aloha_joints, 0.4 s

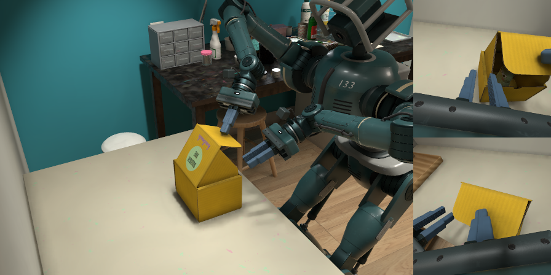R joints 136 29 -121 121 -115 39 78, 484 -9 215, 67 42 -60, 54 -84 2, 0. L joints 113 41 -110 138 -148 78 98, 468 98 169, 89 -14 -44, -18 -98 -6, 23. Torso joints 255. Base. Camera 980 909 794, -37 -78 -50, -89 45 -3
[1.968, 0.710, -1.923, 2.413, -2.584, 1.368, 1.712, 0.21, 2.370, 0.507, -2.110, 2.115, -2.001, 0.689, 1.370, 0.00, 0.255, 0.000, 0.000, 0.000]

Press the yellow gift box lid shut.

[2.087, 0.826, -1.923, 2.200, -2.162, 0.986, 1.177, 0.00, 2.369, 0.507, -2.110, 2.115, -2.001, 0.689, 1.370, 0.00, 0.255, 0.000, 0.000, 0.000]
